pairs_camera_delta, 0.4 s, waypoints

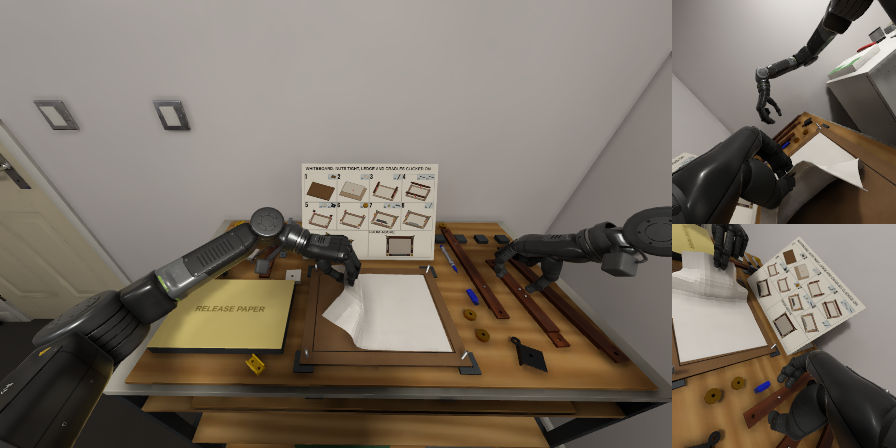R 396 120 491, 0 81 59, -57 -49 66, 40, tips 15 19 125, 24 74 126, 7 75 125, -10 40 66, -22 39 60. L 35 128 516, 49 75 44, -85 32 41, 0, tips 15 -34 123, 22 -46 123, 6 -44 123, -10 -43 56, -22 -41 51. Base. Head 0 30. Camera 531, 0 -81 -59

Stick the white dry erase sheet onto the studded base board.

R: position x=+0 y=+0 z=+0 grip=+1 thumb thumb_x=+0 thumb_y=+0 thumb_z=+0 index index_x=+0 index_y=+0 index_z=+0 middle middle_x=+0 middle_y=+0 middle_z=+0 ring ring_x=+0 ring_y=+0 ring_z=+0 little little_x=+0 little_y=+0 little_z=+0 | L: position x=-6 y=+4 z=+3 rotation rx=-0.1 ry=-0.1 rz=+0.1 thumb thumb_x=+0 thumb_y=-33 thumb_z=-16 index index_x=-4 index_y=+12 index_z=-7 middle middle_x=-3 middle_y=+18 middle_z=-14 ring ring_x=+0 ring_y=+0 ring_z=+0 little little_x=+0 little_y=+0 little_z=+0 | base forward=+0 left=+0 turn_left=+0.0 | head pan=-0.1 tilt=+0.0
